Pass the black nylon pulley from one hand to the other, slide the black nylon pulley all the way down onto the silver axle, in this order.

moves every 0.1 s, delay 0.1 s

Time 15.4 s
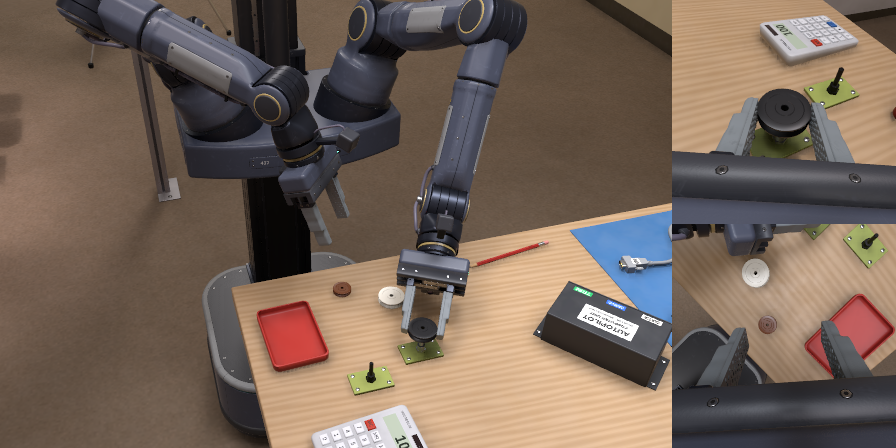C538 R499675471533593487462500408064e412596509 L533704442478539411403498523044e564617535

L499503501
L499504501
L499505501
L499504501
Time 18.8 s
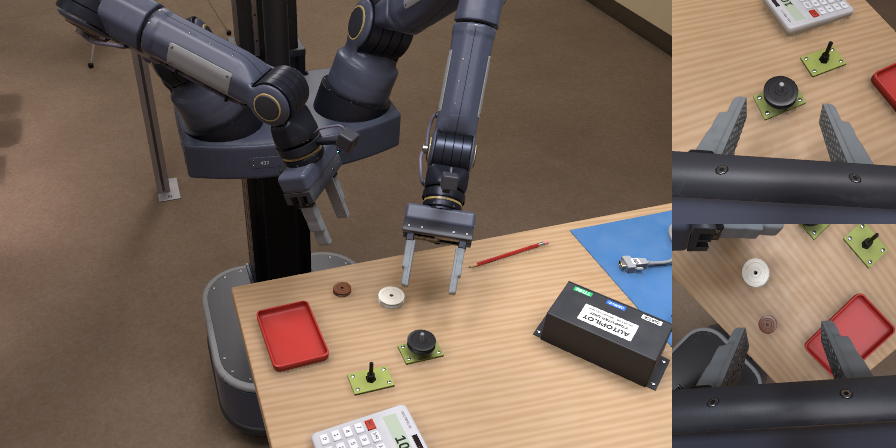C538 R499675471533593487462500408064e412596509 L537693458480561423403499524064e562597547

L501493507
hold
hold
hold
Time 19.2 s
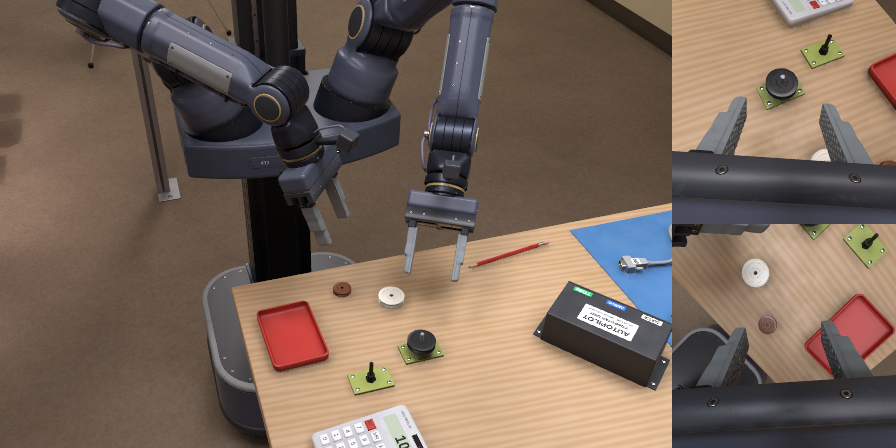C538 R499675471533593487462500407064e412596509 L537691460481565426403498523064e560591551

hold
hold
hold
hold
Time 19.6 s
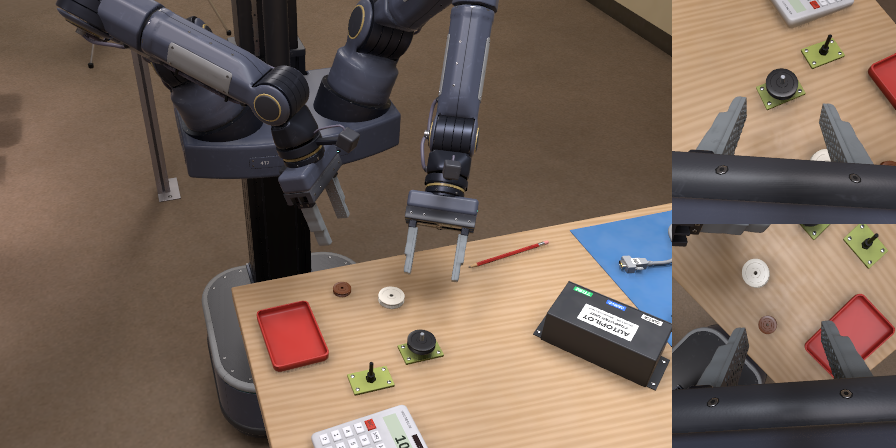C538 R499675471533593487462500407064e412596509 L537691460481565426403498523064e560591551

hold
hold
hold
hold
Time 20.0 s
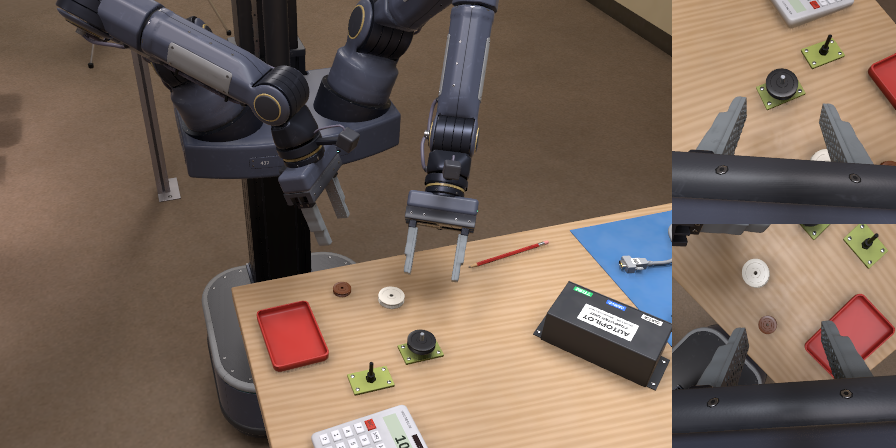C538 R499675471533593487462500407064e412596509 L537691460481565426403498523064e560591551

done
